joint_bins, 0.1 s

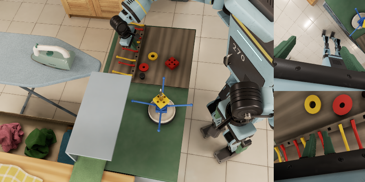R joints 102 53 -114 69 108 -87 55, 454 -448 103, -31 6 -95, 65 74 -16, 18. L joints -12 145 39 83 140 -99 26, 401 312 518, 0 0 -100, 0 -100 0, 110. Torso joints 515. Base. Camera 698 519 1323, -10 -49 -87, -93 37 -10

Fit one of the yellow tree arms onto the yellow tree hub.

125 130 128 120 122 128 115 41 128 128 128 128 128 128 128 255 128 128 128 128
